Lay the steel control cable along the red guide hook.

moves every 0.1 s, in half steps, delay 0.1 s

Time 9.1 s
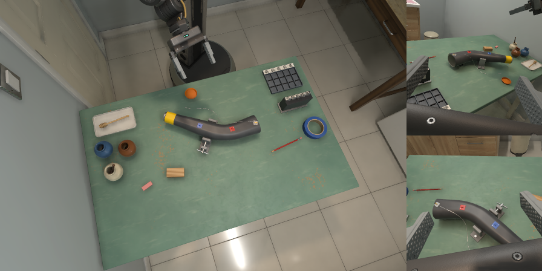C571 R503673367544555429417494444110e432584426 L602675481462514409408502539110e648689599

hold
R500496500 L500496500
R500484500e500484500 L500484500e500484500
R500468500e499470498 L500470500e498470501
R500456500e500456500 L500456500e500456500
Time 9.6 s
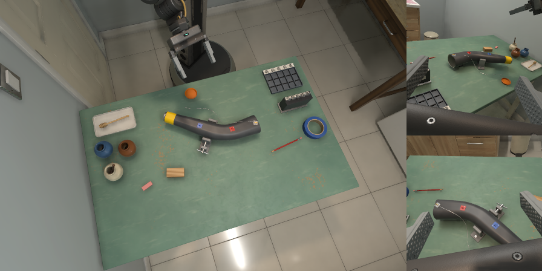C571 R503670367544555429417494444110e432583427 L603672481462514409408502539110e648688599

R498448501e504448507 L498446501e505450497
R500446500e504446509 L498446501e505450497
R501452502e502454503 L501454502e502456499
R501458502e499460498 L500460500e498460501
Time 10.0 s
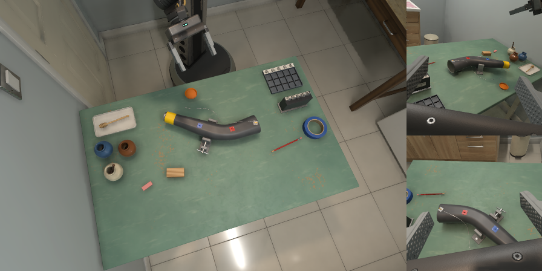C571 R503660367544555429417494444110e432572428 L602662481462514409408502539110e649678598

R500458500e499458498 L500458500e500458500
R499456498e500456500 L500456500e500456500
R499458498e500456500 L500456500e500456500
R500460500e499460498 L500460500e500458500
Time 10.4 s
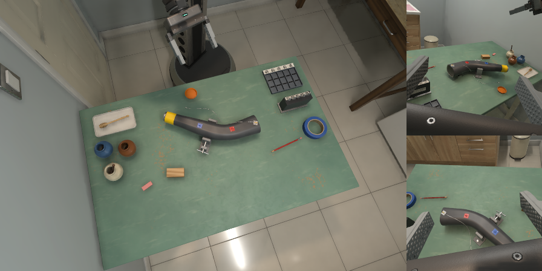C571 R503651367544555429417494444110e432563428 L602653481462514409408502539110e649669598

R501458502e499460498 L500458500e500458500
R500466500e496466493 L500466500e495464503
R500480500e495480489 L500480500e493476504
hold
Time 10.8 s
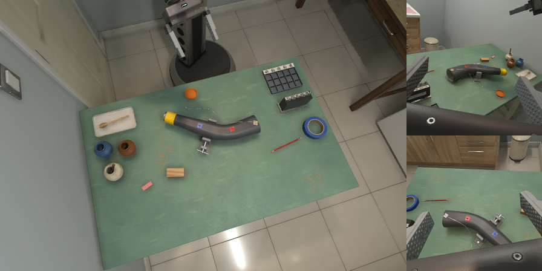C571 R503643367544555429417494444110e432555427 L603645481462514409408502539110e649660598

hold
hold
L501498502
hold
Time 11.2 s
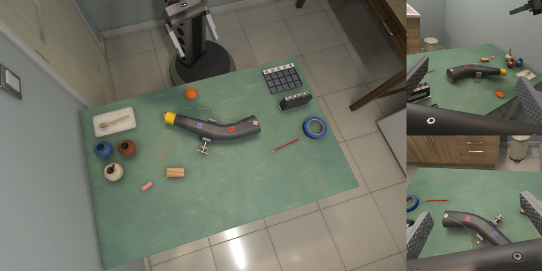C571 R503643367544555429417494444110e432554426 L602645481462514409408502539110e648659599

R498498501
R494502494500502500500
R485510488502506499500
R477522480502512496500e479526487
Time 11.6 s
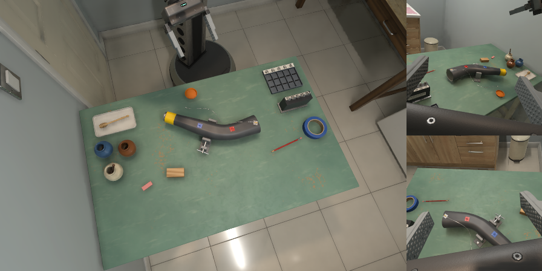C571 R503643367543555429417494445110e432554426 L602645481462514409408502539110e648659599

R467532472504516495500e470542484
R455544465506520494500e467554479
R448558463508524494500e466562475
R445574462508526494500e467576469
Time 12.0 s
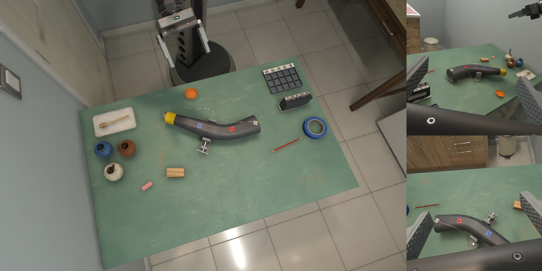C571 R495651360536556426410499456110e426562423 L603645481462514409408502539110e648659599

R445588465511528495500e468588466
R448604470512530497500e476596461
R456618477514530500500e484608455
R464634486516528502500e493618454
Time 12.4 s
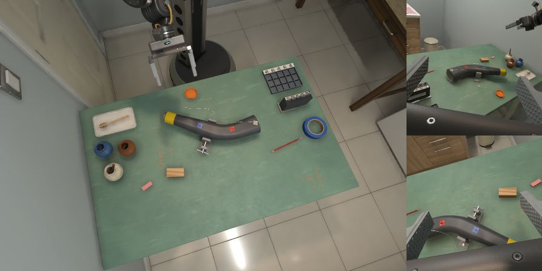C571 R484670353523561424403505475110e420580416 L602645481462514409408502539110e648659599

R479640495517524503500e506622452
R493644504516520506500e521624452
R511644512516516509500e536624449
R528636517513512513500
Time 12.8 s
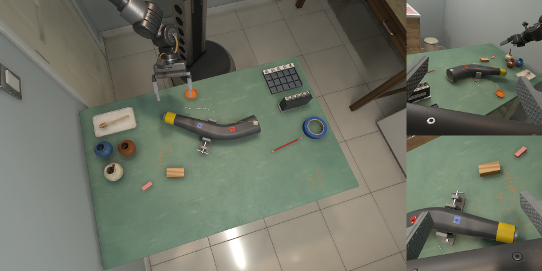C571 R480700353509570430400504491110e421605406 L602645481462514409408502539110e648659599

R544628523510506515500
R557616524508500516500e586606456
R568598522505496518500e599592457
R579576514498492518500e609578461
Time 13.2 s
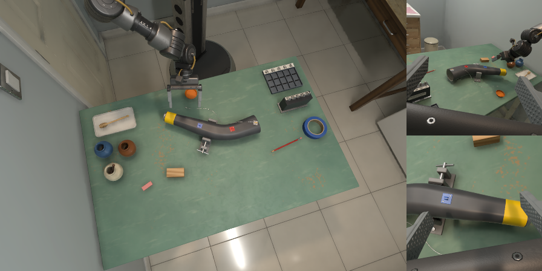C571 R490726357499576435400494494110e434630397 L602645481462514409408502539110e648659599

R582566515495488518500e612568470
R587546507491486518500e614558476
R588528501488484518500e615544481
R587514500486484514500e611532486
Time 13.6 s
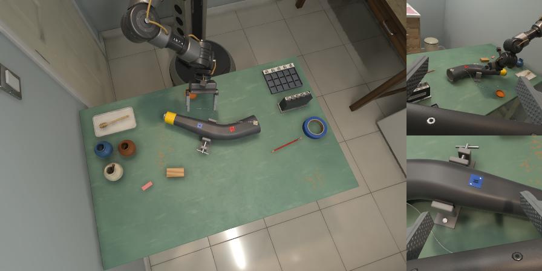C571 R508738359495572431403480486110e457644390 L603645481462514409408502539110e648659599

R583504495485484513500e603522491
R579496492483484511500e592516496
R572488492482484510500e582508500
R562484492484486508500e570504501
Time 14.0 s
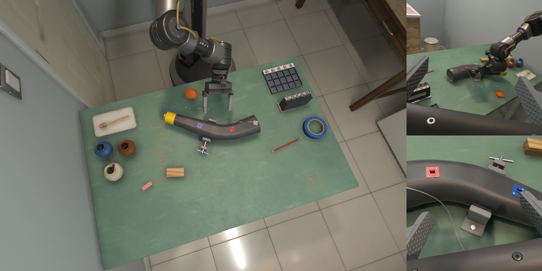C571 R525739357498563422407470477110e479649388 L603645481462514409408502539110e648659599

R550484493487490506500e556502501
R539488493491492504500e542500501
R524490496494494502500e524498503
R511494498e511498502
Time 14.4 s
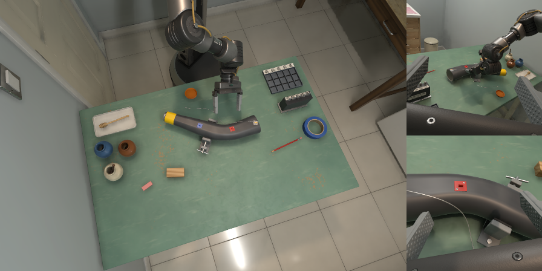C571 R535736356502556417411464473110e491649388 L603645481462514409408502539110e648659599

hold
R500500500498500501500
hold
R501500502500500500500
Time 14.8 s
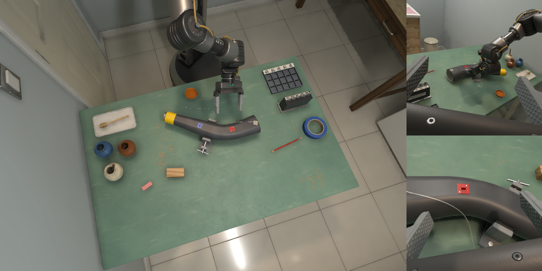C571 R536735356502555417411463473110e493649388 L602645481462514409408502539110e648659599

R501504502500500500460
R499512503500502500460
R498524504499502503460
R498538504498504504460
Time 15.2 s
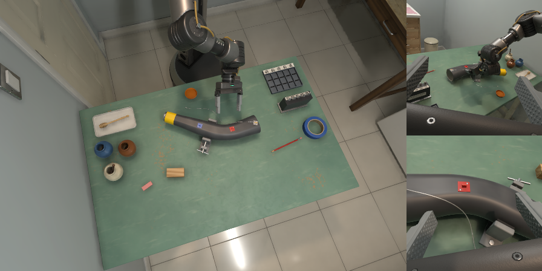C571 R536737356501555417411463474093e493650389 L603645481462514409408502539110e648659599

R496548505498506504460
R499552506499506506460
R498550504498506508461
R496548501498508508500
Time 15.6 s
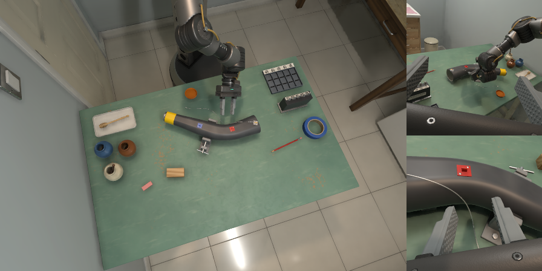C571 R536747357496554416412459478037e499657392 L603645481462514409408502539110e648659599

R495548496497508507500
R495548489499506506500
R496542483
R495532479
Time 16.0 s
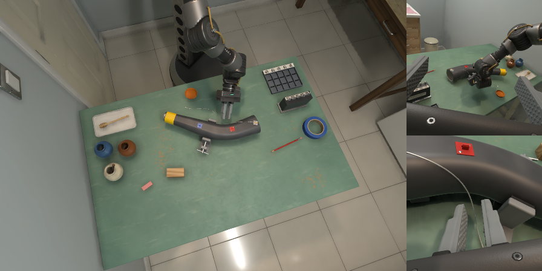C571 R535757355489552416413454483020e505664398 L603645481462514409408502539110e648659599

R497520478500500500500
R498514479
R498508487
hold
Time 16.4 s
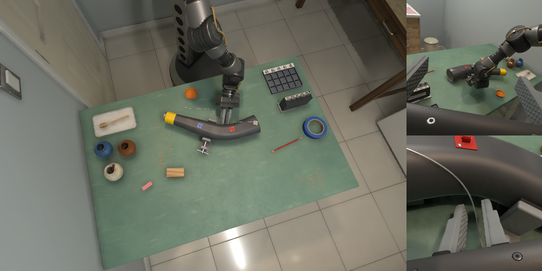C571 R534762351489552416413454483020e508666400 L603645481462514409408502539110e648659599

hold
R498498501500500500480
hold
R500500500
hold
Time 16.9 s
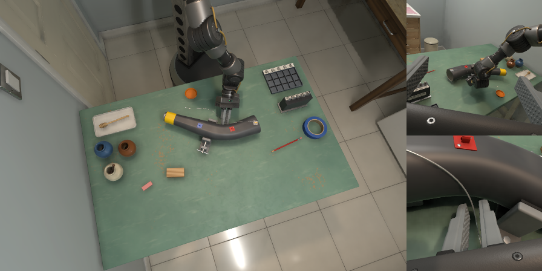C571 R534762351489552416413454483007e508666400 L603645481462514409408502539110e648659599

hold
hold
R495490503507496507500
R490482507516492513500
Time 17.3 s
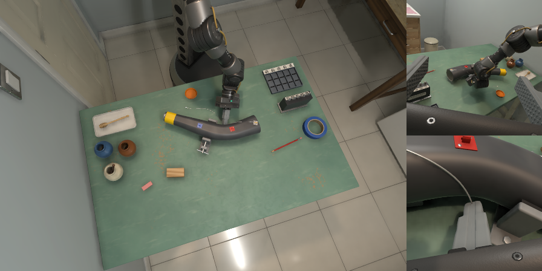C571 R534762351489553416413454483000e508666400 L603645481462514409408502539110e648659599

R487472506522490519500
R487470506526488524500
R489468505528488527500
R489470505528488527500
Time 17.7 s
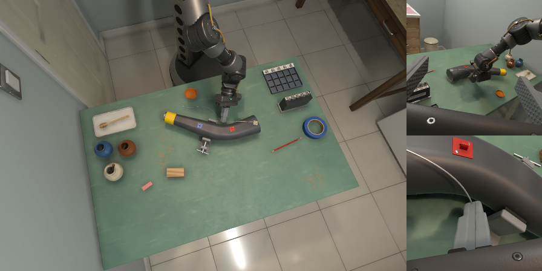C571 R531756352487564425423445467000e505658394 L602645481462514409408502539110e648659599

R493470504527486525500
R492470503527486525500
R496472501527488525500
R497472499525488526500
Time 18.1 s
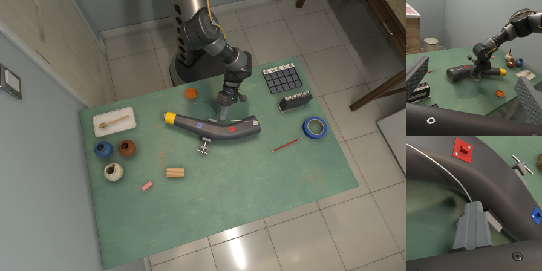C571 R530750353481575437438441449000e504650390 L603645481462514409408502539110e648659599

R499474498525486526500
R499474496525486526500
R500474493523486528500
R501476490523486530500
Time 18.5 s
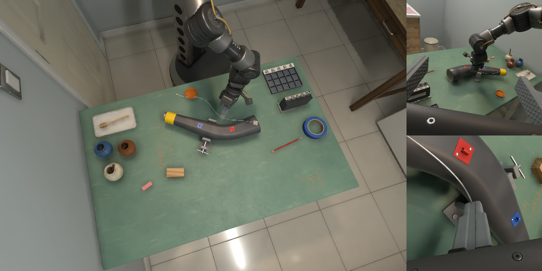C571 R529744352471581448456441433000e507644389 L603645481462514409408502539110e648659599

R499478488523486530500
R503478486522484529500
R503482483519480528500
R501486480516478528500
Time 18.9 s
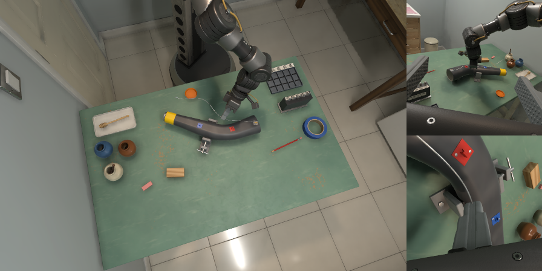C571 R530740349459581457477446419000e515642391 L603645481462514409408502539110e648659599

R500492478514474524500
R502496477512470521500
R502498474509468520500
R503498472505466518500
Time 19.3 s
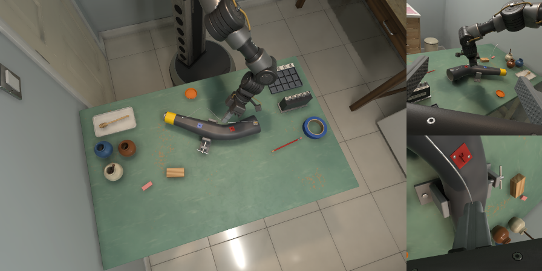C571 R530738345454577456503452412000e522643394 L603645481462514409408502539110e648659599

R505500472506464516500
R507502471505464511500e486500493
R508508468507462507500e469502487
R508516468509464503500e464502486
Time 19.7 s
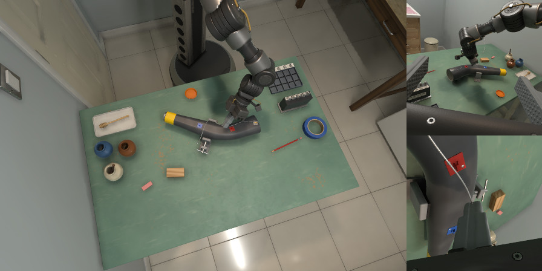C571 R531739339458575448530457415000e523643395 L603645481462514409408502539110e648659599

R504524473509470499500e465508487
R502528482508480497500e474512493
R498524494505492497500
R496518505503502493500
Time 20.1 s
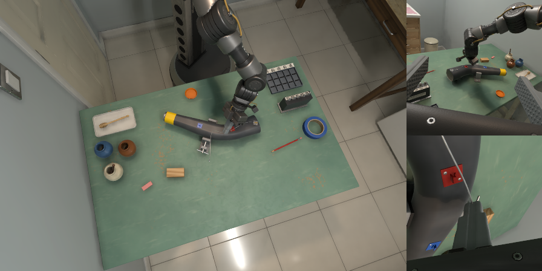C571 R532744334468578446546463419000e517645392 L602645481462514409408502539110e648659599

R496508508501504494500
hold
hold
hold
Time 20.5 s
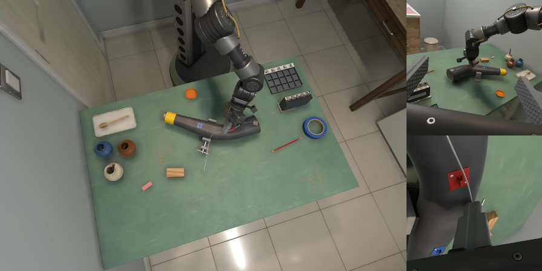C571 R531745335470579447543462418000e515646392 L602645481462514409408502539110e648659599

hold
R500500500
hold
hold
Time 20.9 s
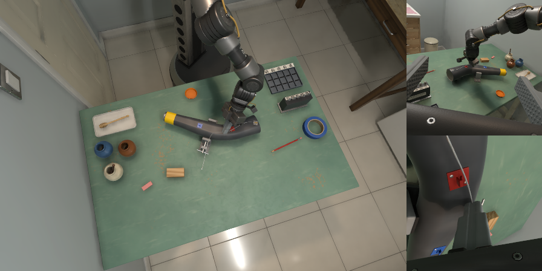C571 R531745335470579447543462418000e515646392 L603645481462514409408502539110e648659599

hold
hold
hold
hold
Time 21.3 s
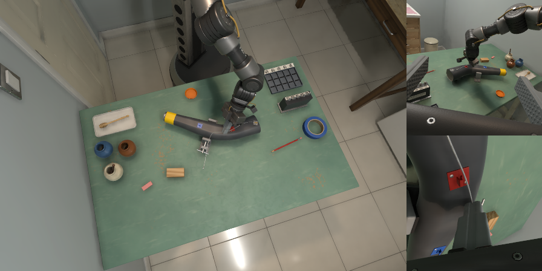C571 R531745335470579447543462418000e515646392 L603645481462514409408502539110e648659599

hold
hold
hold
hold
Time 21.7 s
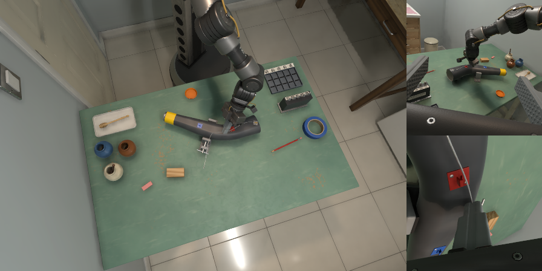C571 R531745335470579447543462418000e515646392 L603645481462514409408502539110e648659599

hold
hold
R500502500499500503500
R501506497498502508500
R502504499495502521500
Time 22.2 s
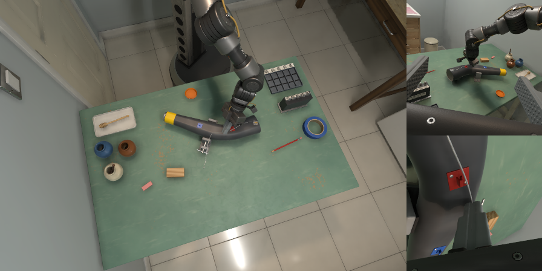C571 R531745335469579447544462418000e516646392 L602645481462514409408502539110e648659599

R503500501493500526500
R500498507493500519500
R497498509
R495500511
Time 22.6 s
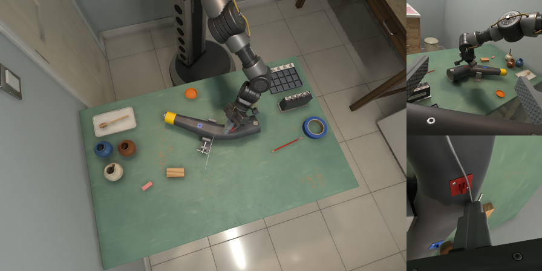C571 R532746335458572445548466419000e526653400 L603645481462514409408502539110e648659599

R494500509
R494500509502500496500
R497500507503500493500
R498500504
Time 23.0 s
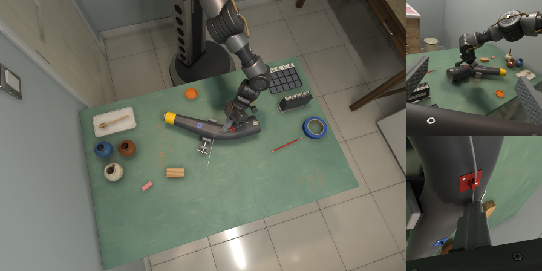C571 R531746337458572444548465419000e524652398 L602645481462514409408502539110e648659599

hold
hold
hold
hold
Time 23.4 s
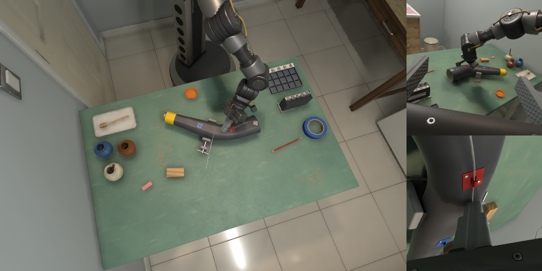C571 R530746337460573445547465419000e522651397 L603645481462514409408502539110e648659599

hold
hold
hold
hold
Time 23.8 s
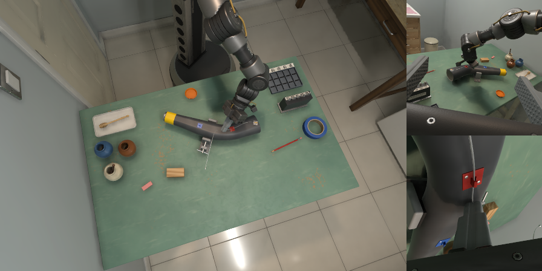C571 R530746337460573445547465419000e522651397 L603645481462514409408502539110e648659599

hold
hold
R500500500500500500510
hold
hold
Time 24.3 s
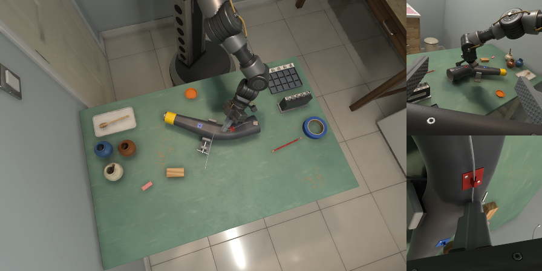C571 R530746337460573445547465419000e522651397 L603645481462514409408502539110e648659599

hold
R498498504
R500490507503498501500
R505470511503496501523
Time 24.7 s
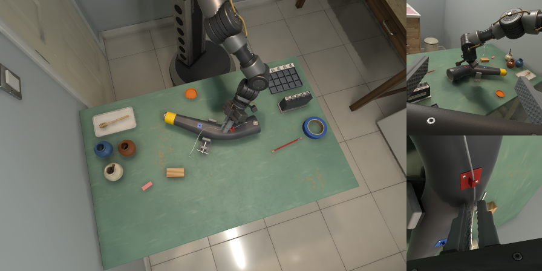C571 R530746337460573445547465419010e522650397 L603645481462514409408502539110e648659599

R514446517503496501500
R517432522504496502540
R521426527506496501540
R518432527504498502535
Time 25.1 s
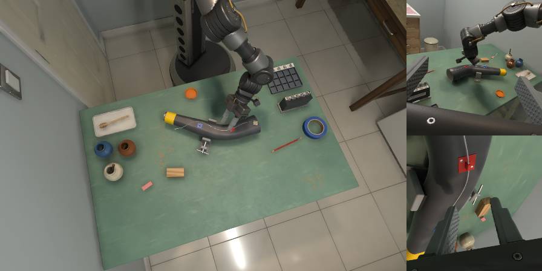C571 R533736341461574445550467420047e520641392 L602645481462514409408502539110e648659599

R515444522504498502500
R510462515
R504482507
hold
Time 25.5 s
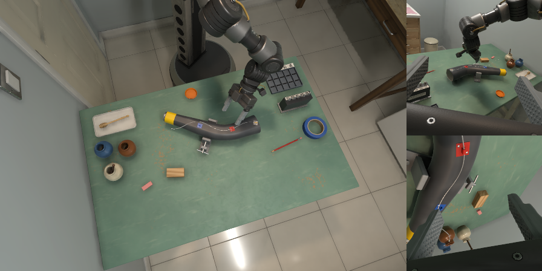C571 R536724345462575446552469420082e518632389 L603645481462514409408502539110e648659599

hold
hold
hold
hold
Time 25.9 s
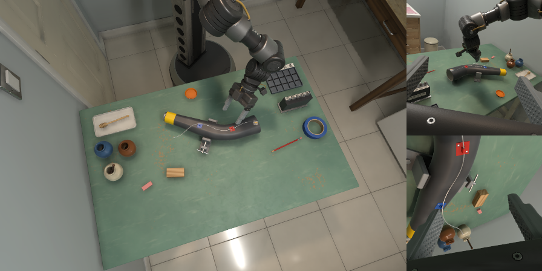C571 R536723345461575447552470420082e519632390 L603645481462514409408502539110e648659599

hold
hold
hold
hold
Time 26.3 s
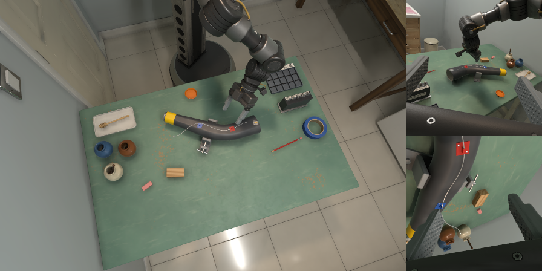C571 R536724346461575447552470420082e519632390 L603645481462514409408502539110e648659599

hold
hold
hold
hold
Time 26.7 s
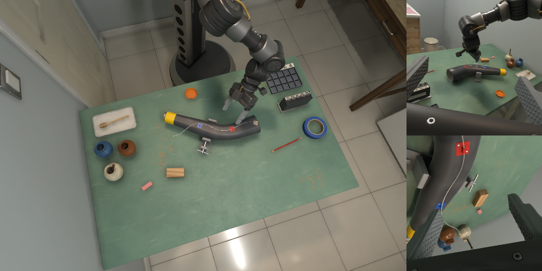C571 R536724346461575447552470420082e519632390 L603645481462514409408502539110e648659599

hold
hold
hold
hold
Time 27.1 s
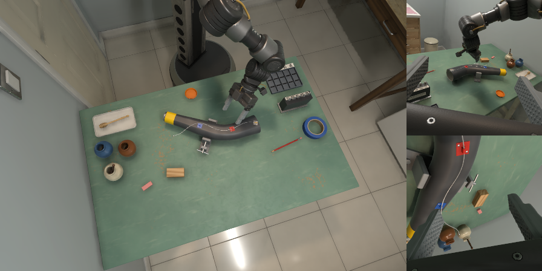C571 R536724346461575447552470420082e519632390 L603645481462514409408502539110e648659599

hold
hold
hold
hold
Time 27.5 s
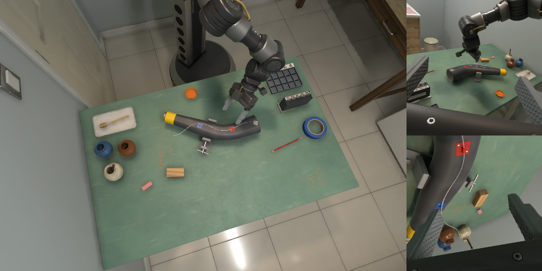C571 R536724346461575447552470420082e519632390 L603645481462514409408502539110e648659599

done
